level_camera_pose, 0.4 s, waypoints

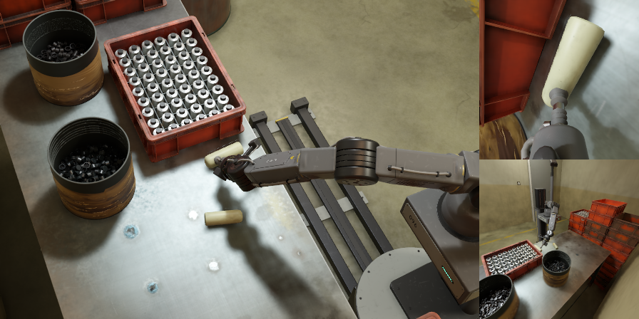R 9 1703 1118, -36 68 64, 77 61 -20, 0. Base. Camera 1734, 4 83 55, 100 -4 0
R502926529464568564577561480000 B500500500

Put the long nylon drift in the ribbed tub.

R503905517453570553577562485000
